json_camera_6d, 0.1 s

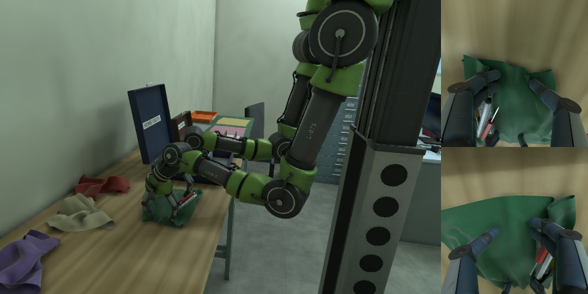R -169 178 1095, 0 96 27, 98 5 -17, 48, tips 0 -33 146, 12 32 146, -12 32 147. L -198 230 931, 1 94 34, -99 -5 16, 49, tips 0 34 146, 12 -32 147, -12 -33 146. Base. Camera 1356, 5 -95 -31
{"right": {"position": [-0.169, 0.178, 1.095], "rotation": [0.173, -0.265, 0.949, 0.985, 0.046, -0.166], "gripper": 0.048, "thumb": [0.000, -0.033, 0.146], "index": [0.012, 0.032, 0.146], "middle": [-0.012, 0.032, 0.147]}, "left": {"position": [-0.198, 0.230, 0.931], "rotation": [-0.167, 0.335, -0.927, -0.986, -0.049, 0.160], "gripper": 0.049, "thumb": [0.000, 0.034, 0.146], "index": [0.012, -0.032, 0.147], "middle": [-0.012, -0.033, 0.146]}, "base": [0.000, 0.000, 0.000]}

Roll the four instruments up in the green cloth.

{"right": {"position": [-0.168, 0.180, 1.096], "rotation": [0.174, -0.265, 0.948, 0.985, 0.040, -0.169], "gripper": 0.049, "thumb": [0.000, -0.035, 0.145], "index": [0.012, 0.034, 0.146], "middle": [-0.012, 0.034, 0.147]}, "left": {"position": [-0.198, 0.231, 0.932], "rotation": [-0.167, 0.335, -0.927, -0.986, -0.045, 0.161], "gripper": 0.051, "thumb": [0.000, 0.037, 0.146], "index": [0.012, -0.034, 0.147], "middle": [-0.012, -0.035, 0.146]}, "base": [0.000, 0.000, 0.000]}
